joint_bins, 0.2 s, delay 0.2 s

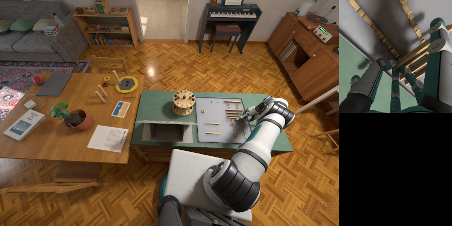R joints 33 85 45 10 55 -47, 646 -338 49, 1 16 -99, 99 14 3, 4, tips 0 -9 146, 103 -34 137, 6 8 146, -6 8 147, -102 -33 138. Torso joints 864. Base. Camera 10 197 995, 50 11 -86, 20 -98 0

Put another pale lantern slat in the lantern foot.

114 103 173 126 103 158 0 128 128 128 124 129 130 128 128 128 128 128 128 127 128 128 128 128 128 128
